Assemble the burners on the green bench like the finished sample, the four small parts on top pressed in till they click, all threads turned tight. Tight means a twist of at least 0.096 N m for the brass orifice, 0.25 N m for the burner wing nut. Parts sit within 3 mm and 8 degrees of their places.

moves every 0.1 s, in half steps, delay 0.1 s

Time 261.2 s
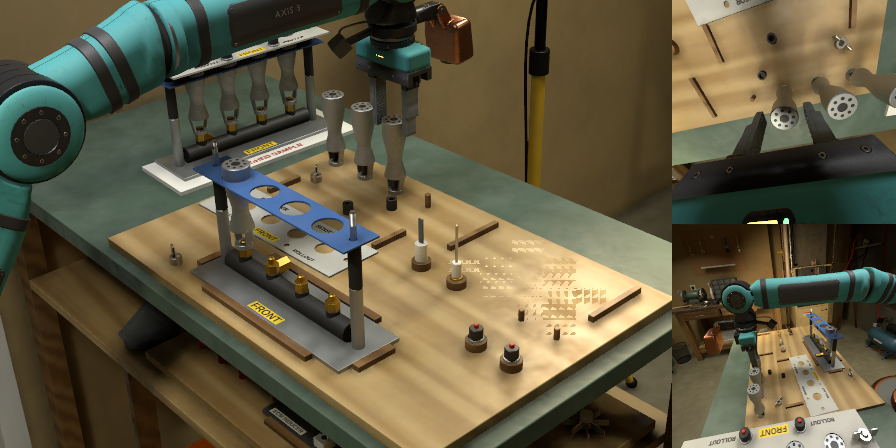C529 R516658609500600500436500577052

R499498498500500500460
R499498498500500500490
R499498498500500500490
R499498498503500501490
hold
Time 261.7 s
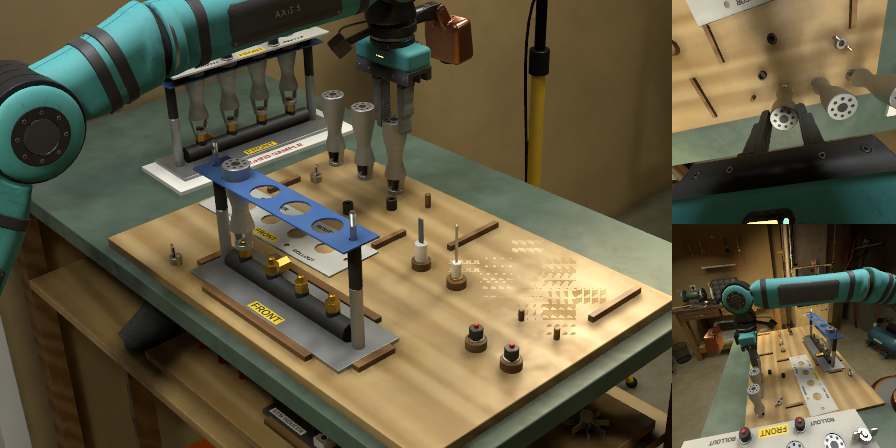C529 R516658609500600499436501577035

hold
R499498498500500500500
hold
hold
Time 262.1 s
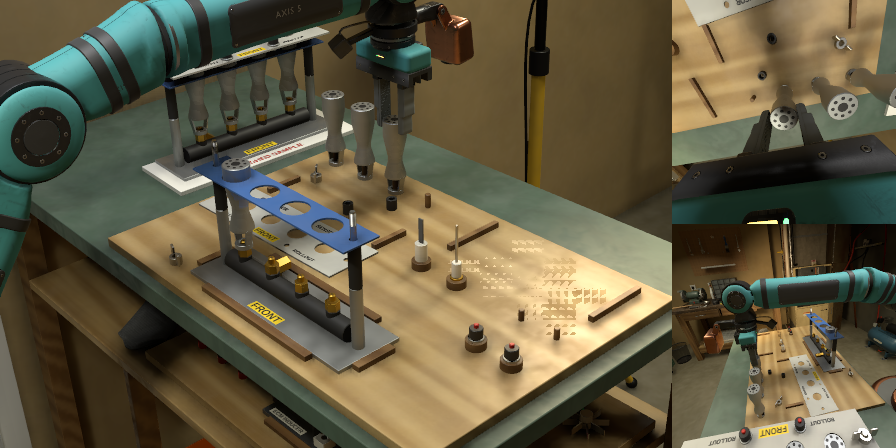C529 R516658609500600500436500577035

hold
R499472498
R497448495
R485422476
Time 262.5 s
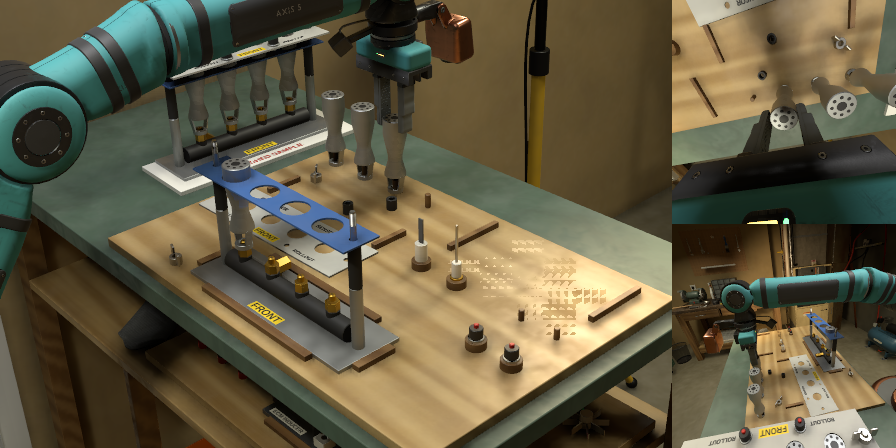C529 R516657609500600499436500577035

R469414453
R451410424
R437410400
R429416384
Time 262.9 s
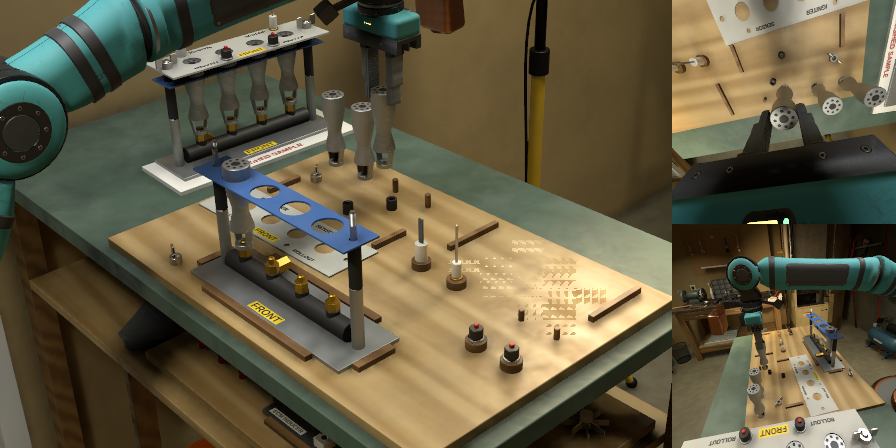C529 R510642601500600500436500577035

R425420377
R422428377
R422432377
R421436375
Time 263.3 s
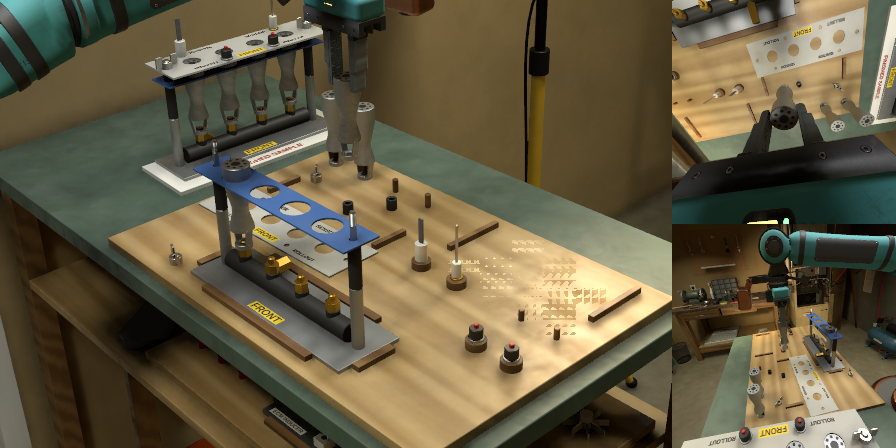C529 R499630582500600500436500577035

R420438373
R419444371
R418450374
R426464386
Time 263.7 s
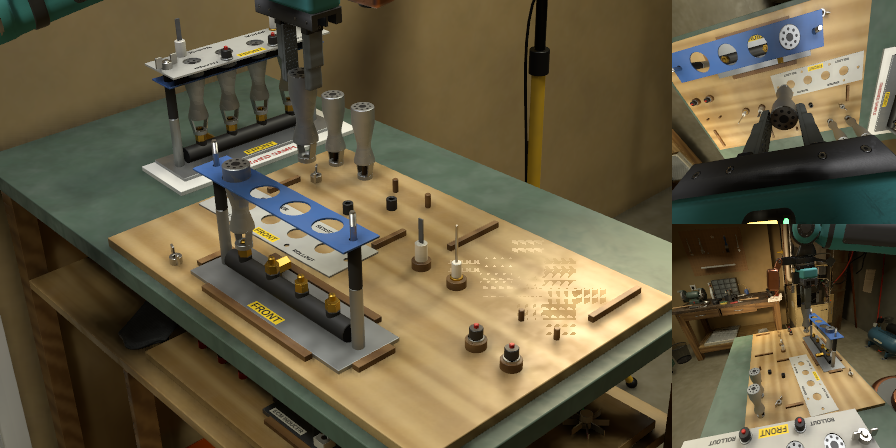C529 R483619557500600500436500577035

R439478404
R457500433
R473514460
R487516482
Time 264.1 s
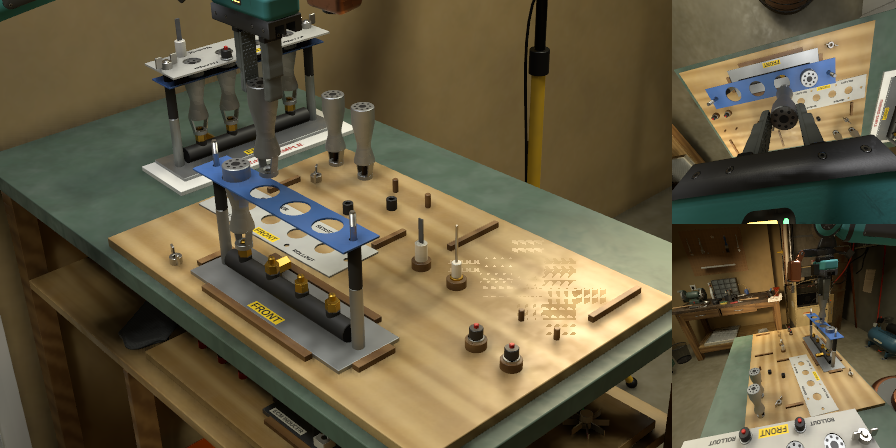C529 R473616541500600500436500577035

R495508491
hold
hold
hold
hold
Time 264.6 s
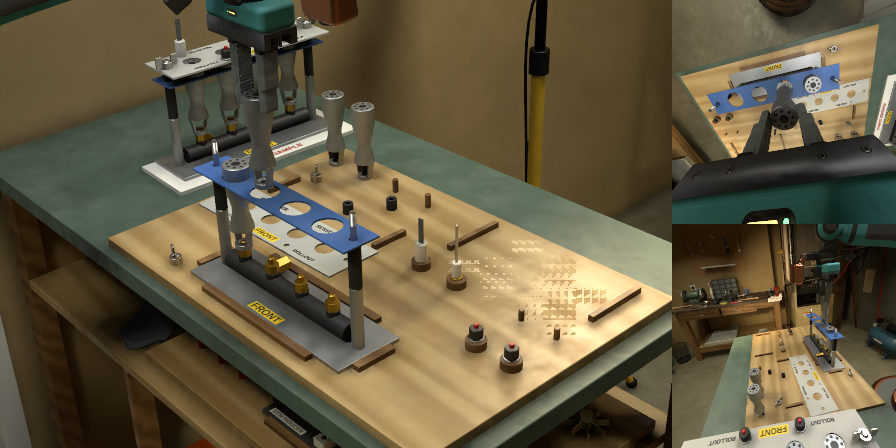C529 R472618539500600500436500577035

hold
R498498501
R497498502
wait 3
R499500498
R499504498
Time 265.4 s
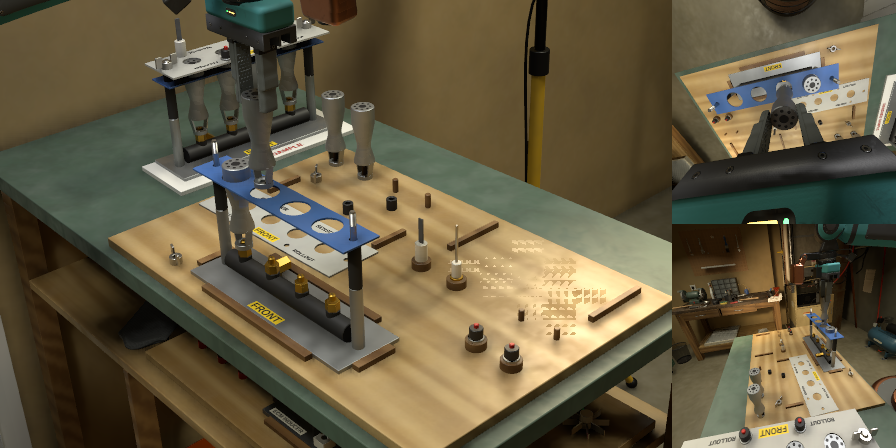C529 R472618540500600500436500577035

R499510498
R497512499
R497512499
R497514499
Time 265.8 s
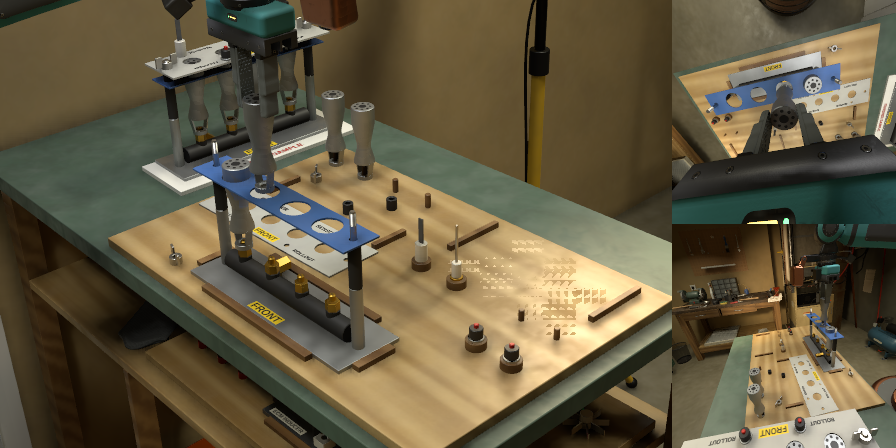C529 R472620540500600500436500577035

R497526499
R497542499
R497566499
R497584499
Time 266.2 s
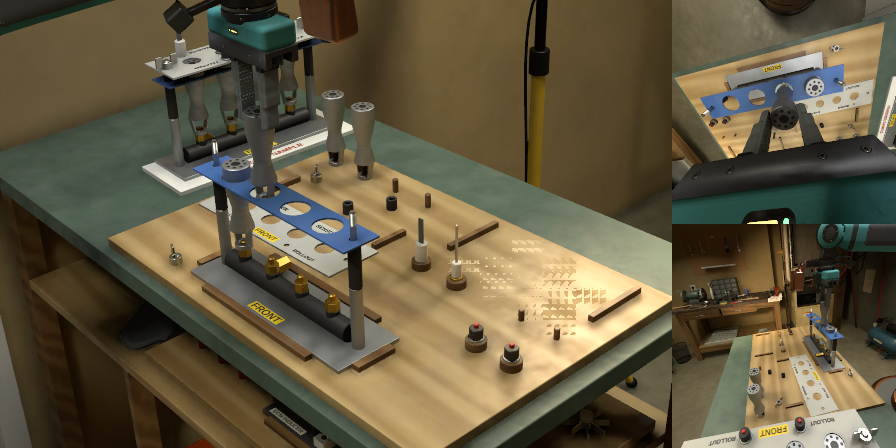C529 R472625540500600500436500577035

R499590498
R499582498
R499562498
R497542499
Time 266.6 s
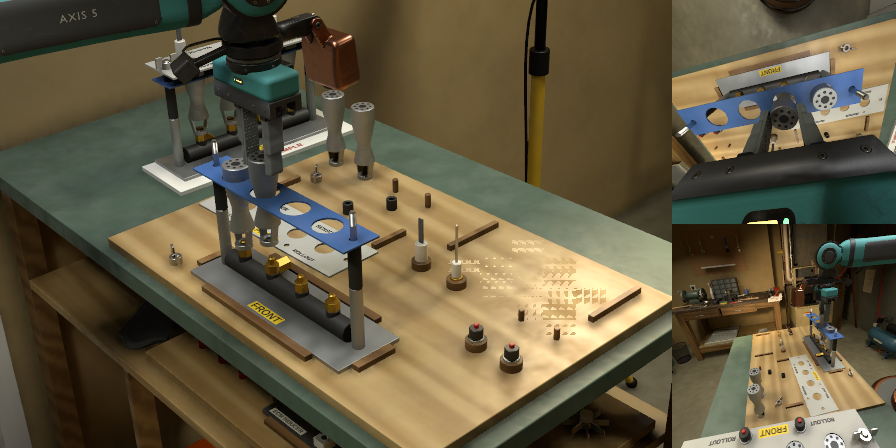C529 R472640540500600500436500577035

R497520499
hold
hold
hold
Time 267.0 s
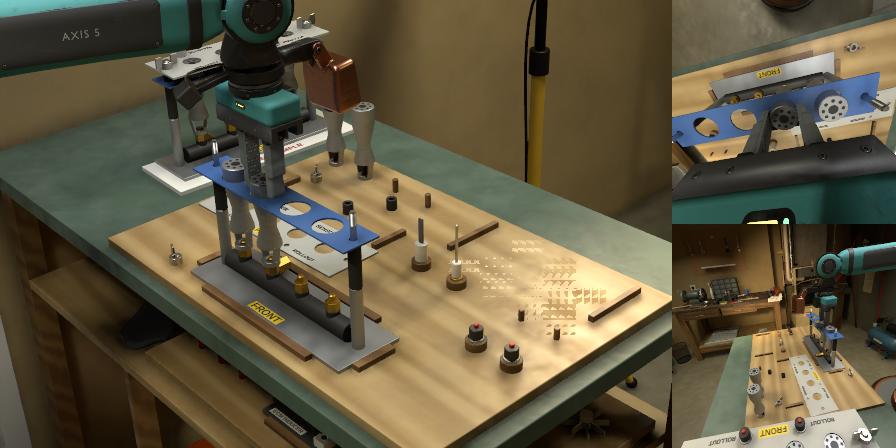C529 R472646540500600500436500577035

R497498499500500500515
hold
hold
hold
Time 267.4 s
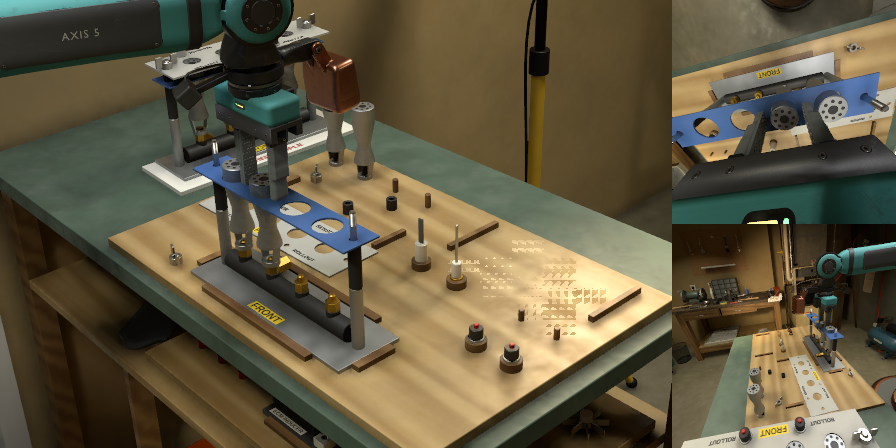C529 R472646540500600500436500577050

R500488500
R500468500
R505452516
R514450543
R530462580
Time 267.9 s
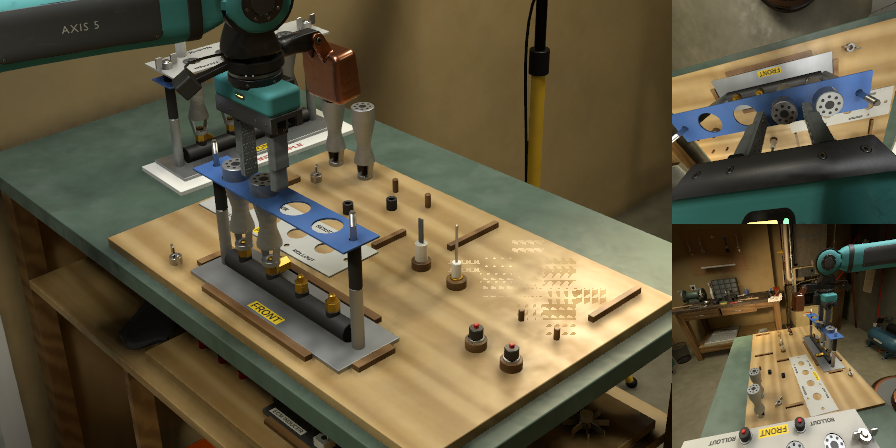C529 R473642540500600500436500577050

R543474612
R551486633500500500503
R553496641
R554504643
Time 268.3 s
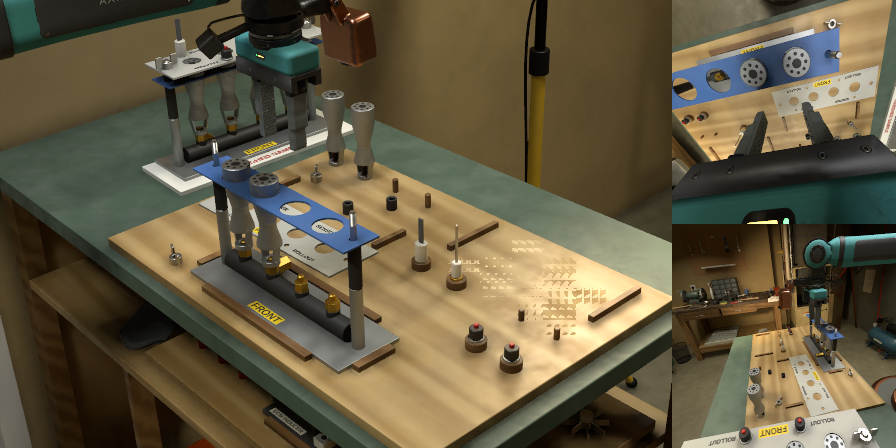C529 R479636557500600499436501577050

R554510643
R554514643
R553518641
R553522641
